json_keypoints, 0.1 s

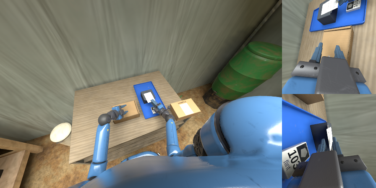R 539 -271 883, 95 29 -12, 12 4 99, 24. L 507 -10 942, 53 -60 -60, -76 -2 -64, 43. Base. Head -17 52. Camera 102 -22 1631, 59 -18 -79, -29 -96 0
{"right": {"points": [425.6, -305.4, 898.0, 536.9, -271.4, 861.2, 542.1, -269.8, 905.0]}, "left": {"points": [444.3, 62.1, 1014.7, 483.4, -10.8, 922.2, 531.2, -9.3, 962.5]}, "base": [0.0, 0.0, 0.000], "head": [-0.298, 0.907]}

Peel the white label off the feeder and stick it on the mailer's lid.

{"right": {"points": [433.6, -302.5, 897.6, 544.9, -268.5, 861.2, 550.0, -266.8, 905.0]}, "left": {"points": [444.2, 62.1, 1014.5, 483.4, -10.7, 922.2, 531.2, -9.3, 962.5]}, "base": [0.1, -0.1, 0.000]}
